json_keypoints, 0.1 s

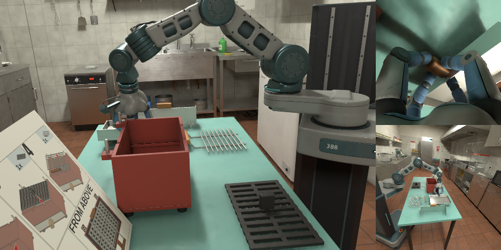R 221 -606 66, -21 -11 -97, -86 -46 24, 42, tips 0 -30 157, 18 0 155, 0 31 157, -18 0 155. Base. Camera 1006 -55 400, -86 -39 -31, -40 91 -4
{"arm": {"points": [246.7, -592.0, 181.9, 247.6, -591.4, 58.0, 194.4, -619.7, 73.0], "thumb": [0.0, -30.0, 157.1], "index": [18.4, 0.0, 154.8], "middle": [0.0, 31.0, 157.5], "ring": [-18.3, 0.0, 155.2]}, "base": [0.0, 0.0, 0.000]}

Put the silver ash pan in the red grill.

{"arm": {"points": [240.8, -579.0, 201.8, 235.6, -581.8, 79.6, 195.6, -604.9, 91.1], "thumb": [0.0, 2.0, 140.1], "index": [-9.6, 0.0, 135.8], "middle": [0.0, -14.0, 128.5], "ring": [10.7, 0.0, 135.2]}}
